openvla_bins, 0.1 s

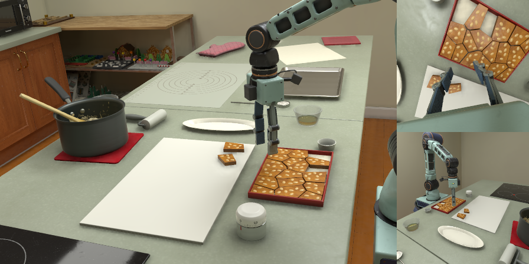R 180 26 1178, 8 92 39, 32 35 -88, 62. Base. Camera 574, -8 -92 -39

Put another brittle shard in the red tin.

110 127 132 129 143 134 114 128 128 128
